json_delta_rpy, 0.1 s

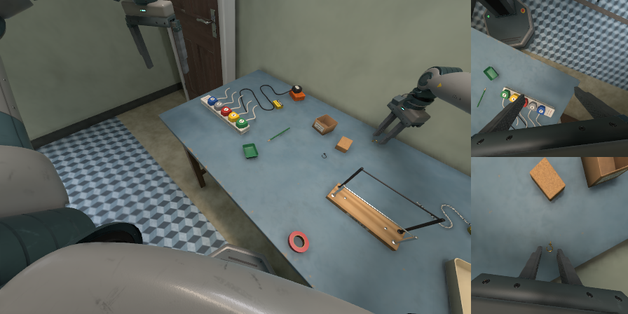R 767 -466 26, -1 -1 -100, 97 26 -1, 39. L 635 400 283, 0 0 -100, 0 100 0, 128. Base. Camera 128 19 550, 57 15 -80, 26 -97 0

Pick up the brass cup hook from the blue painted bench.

{"right": {"position": {"x": -0.4, "y": -0.5, "z": -2.7}}}
